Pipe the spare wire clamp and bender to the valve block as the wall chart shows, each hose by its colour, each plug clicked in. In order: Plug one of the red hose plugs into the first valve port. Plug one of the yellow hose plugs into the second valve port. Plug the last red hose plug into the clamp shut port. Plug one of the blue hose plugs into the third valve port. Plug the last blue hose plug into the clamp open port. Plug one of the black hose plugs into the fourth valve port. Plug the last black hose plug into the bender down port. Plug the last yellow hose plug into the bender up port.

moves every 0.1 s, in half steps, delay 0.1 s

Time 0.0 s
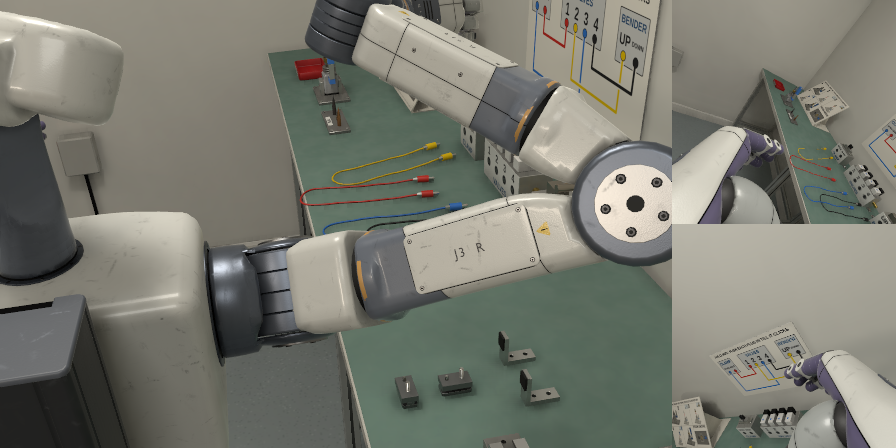C531 R522562479492535593599493511096t515488623i521606624m504606625r487607622l472604602e557578380 L389598484592533520522497402096t515512623i521394624m504394625r487393622l472396602e290626411

hold
B500500498
B502500494
B503500488
B505500482
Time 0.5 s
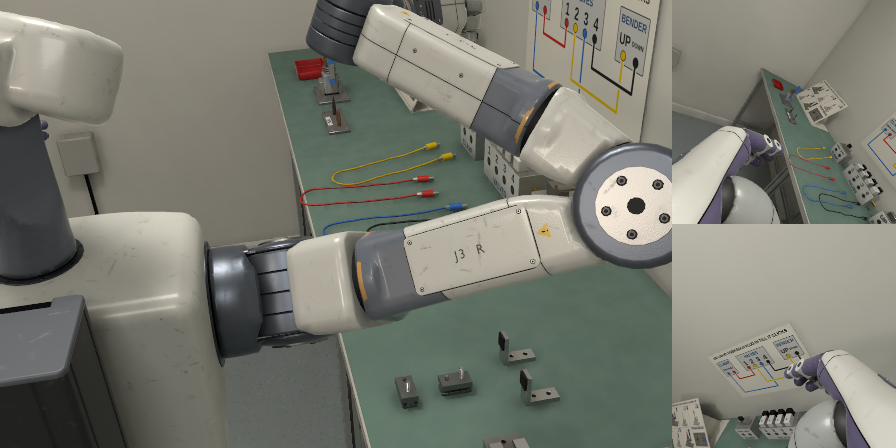C531 R524561478493535594599493510096t515488623i521606624m504606625r487607622l472604602e557578379 L390598485593533518520497402096t515512623i521394624m504394625r487393622l472396602e291626414

B507500476
B510500469
B511501464
B513501458
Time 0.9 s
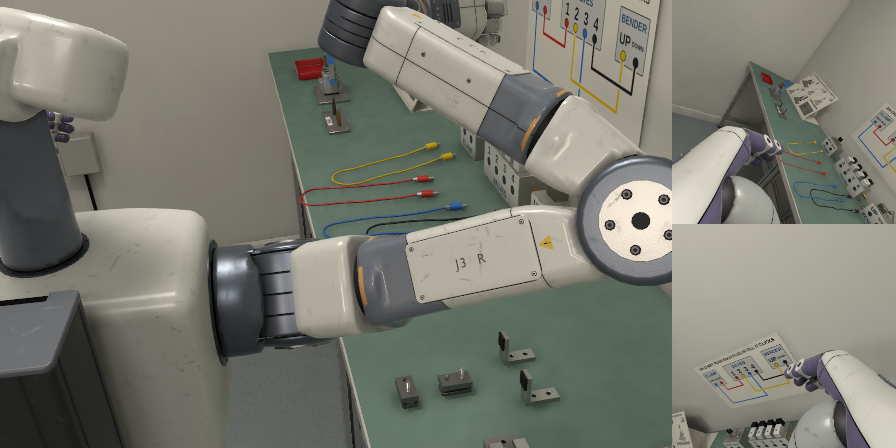C531 R530562474500535594600493503096t515488623i521606624m504606625r487607622l472604602e556579374 L398598491594533511513497401096t515512623i521394624m504394625r487393622l472396602e293626424

B515501453
B517502447
B519504442
B522505438
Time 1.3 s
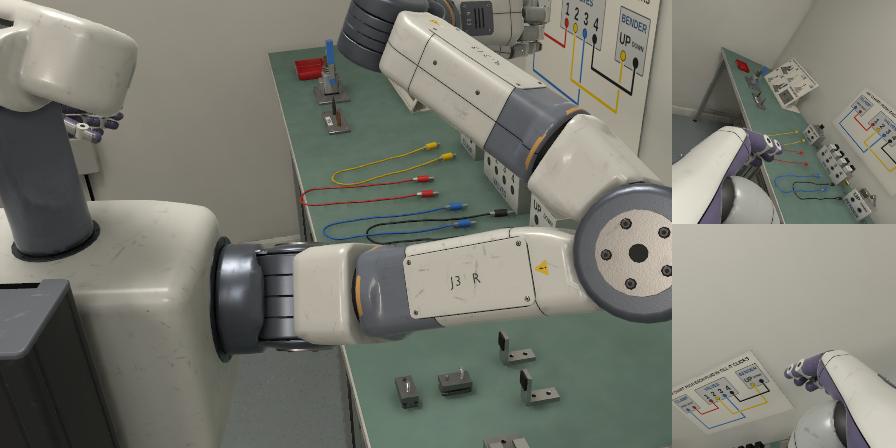C531 R541562465513535593599493488096t515488623i521606624m504606625r487607622l472604602e553579363 L413598500594533498499497400096t515512623i521394624m504394625r487393622l472396602e299626448

B525506433
B526508430
B527510426
B529512423
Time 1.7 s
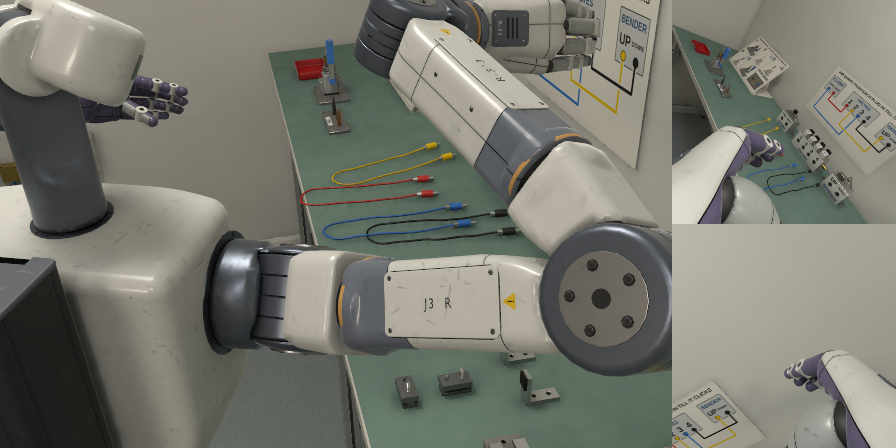C531 R554562450534535588594493466096t515488623i521606624m504606625r487607622l472604602e541579346 L436598513591533477477497403096t515512623i521394624m504394625r487393622l472396602e316626491

B530515421
B531518417
B532520414
B531523414
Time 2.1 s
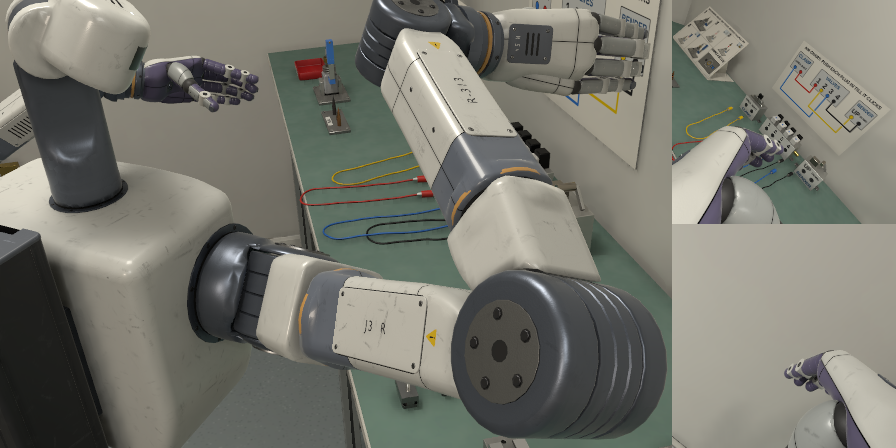C531 R560561432554535577583493445096t515488623i521606624m504606625r487607622l472604602e523579334 L461598522583533456454497411096t515512623i521394624m504394625r487393622l472396602e339626529

B530526413
B529528411
B528530411
B526531411
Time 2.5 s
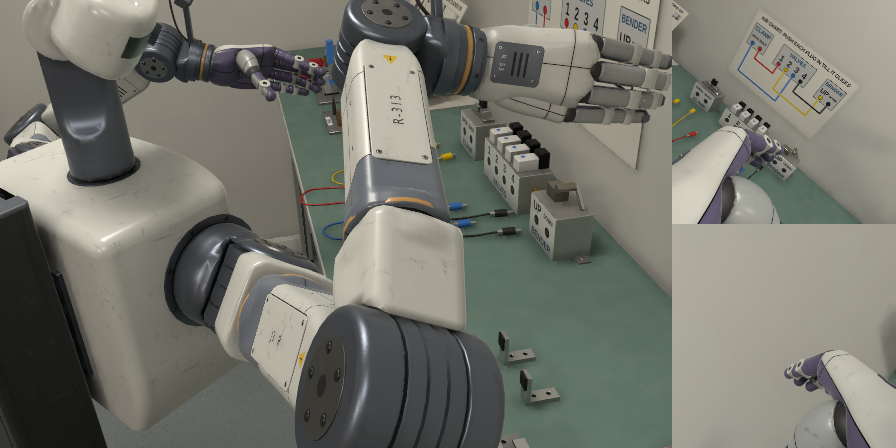C531 R557562414572534561566493426096t515488623i521606624m504606625r487607622l472604602e496579328 L484598526569533436433497426096t515512623i521394624m504394625r487393622l472396602e368626564

B523532412
B520534413
B518534414
B515533416
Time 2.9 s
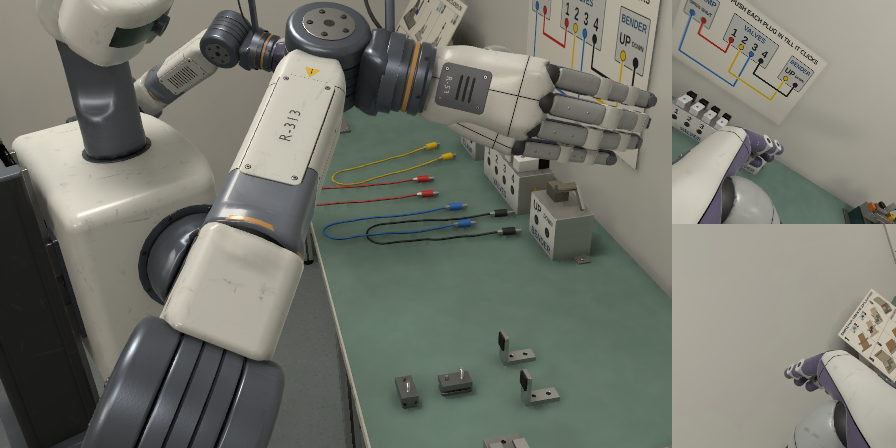C531 R548562398583535543548493413096t515488623i521606624m504606625r487607622l472604602e473579328 L501598524553533422418497443096t515512623i521394624m504394625r487393622l472396602e393626584

B512533417
B510532421
B508531423
B505529427
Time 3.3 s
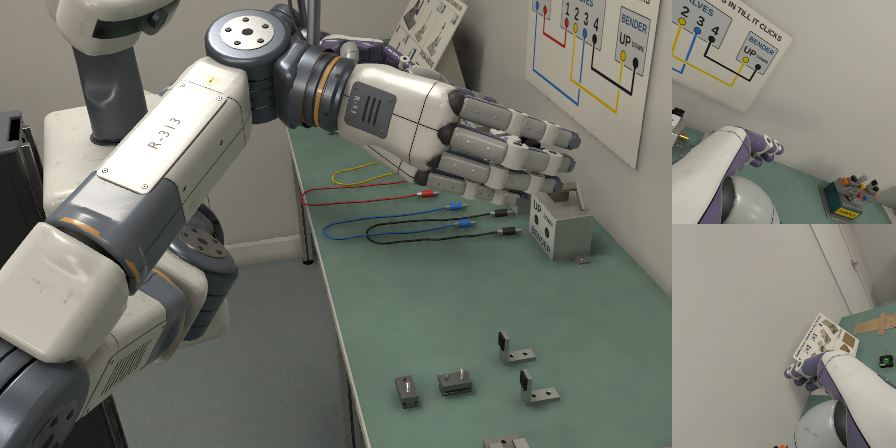C531 R530562384591535522526493404096t515488623i521606624m504606625r487607622l472604602e442579333 L515598516533533412407497464096t515512623i521394624m504394625r487393622l472396602e425626601

B503526432
B502524435
B501521440
B499519444
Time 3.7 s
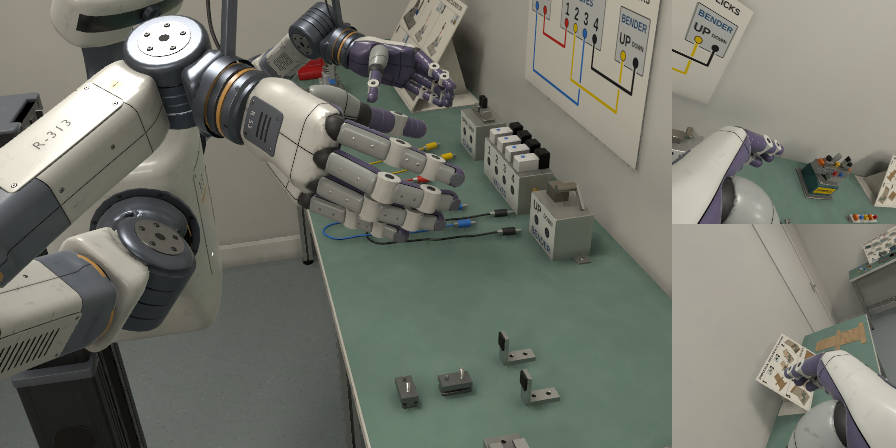C531 R511561374594535504507493400096t515488623i521606624m504606625r487607622l472604602e414579342 L523598507515533407402497483096t515512623i521394624m504394625r487393622l472396602e452626608

B498517449
B499515454
B499513460
B498510466
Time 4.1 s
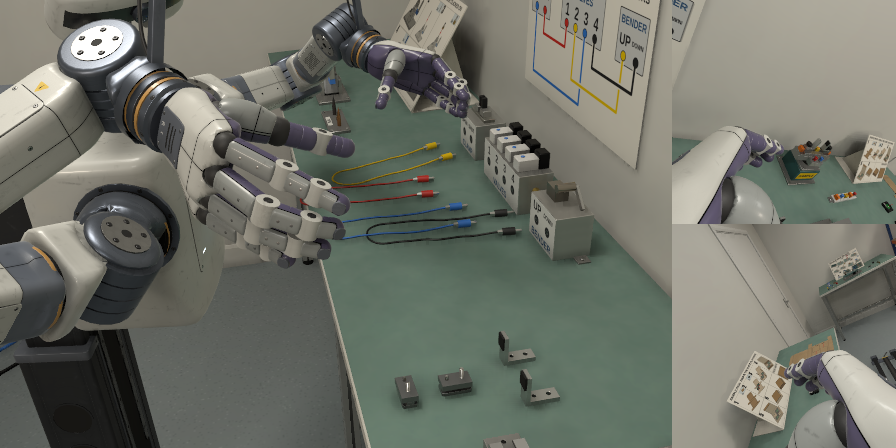C531 R493561367593535489491493401096t515488623i521606624m504606625r487607622l472604602e390579353 L526598496500533406400497499096t515512623i521394624m504394625r487393622l472396602e475626607

B498508471
B498506477
B499505483
B500503490
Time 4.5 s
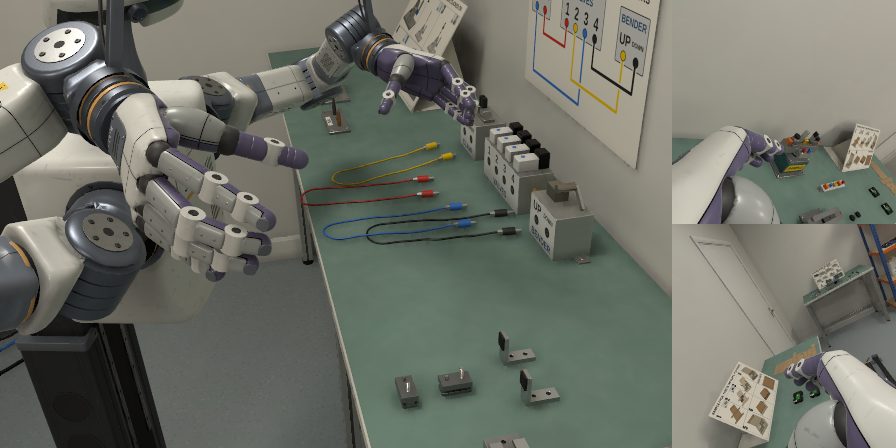C531 R485562364592535482484493402096t515488623i521606624m504606625r487607622l472604602e380579358 L526598491494533406400497506096t515512623i521394624m504394625r487393622l472396602e483626606

hold
hold
hold
hold
